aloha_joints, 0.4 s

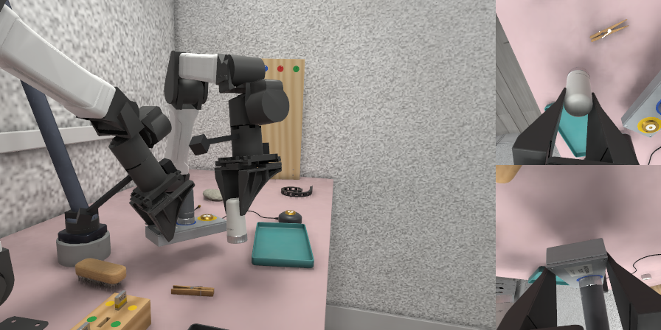R joints 75 -4 123 32 104 21, 168 8 68, 35 39 -85, -77 64 -2, 64. L joints 45 22 75 74 90 105, 328 -27 139, 11 -11 -99, -86 49 -15, 32. Camera 455 -573 317, -19 97 -18, 98 19 2
[0.783, 0.387, 1.310, 1.285, 1.571, 1.833, 0.42, 1.310, -0.071, 2.152, 0.559, 1.809, 0.363, 0.85]

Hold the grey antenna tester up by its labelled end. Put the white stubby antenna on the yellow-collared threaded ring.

[0.792, 0.311, 1.251, 1.309, 1.568, 1.841, 0.29, 1.280, 0.086, 1.991, 0.574, 1.931, 0.562, 0.71]
